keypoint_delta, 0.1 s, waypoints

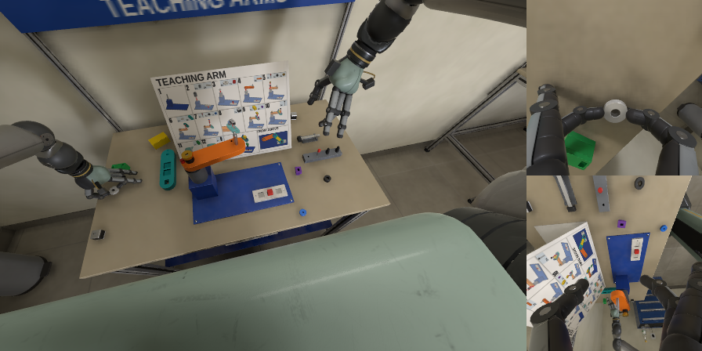R 160 373 439, -40 91 -8, 22 0 -98, 75, tips 0 -47 145, 23 103 129, 0 46 147, -23 100 132. L -577 652 314, -1 100 1, -73 0 -68, 27, tips 0 25 129, 23 -89 140, 0 -20 130, -23 -91 138. Base. Camera 1487, 0 86 50, 100 0 0

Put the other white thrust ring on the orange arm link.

R500500500499499504501500495t500499500i500501499m500500500r500504496 L500485501512500511489500489t500495498i500500500m500508497r500511505 B500500500
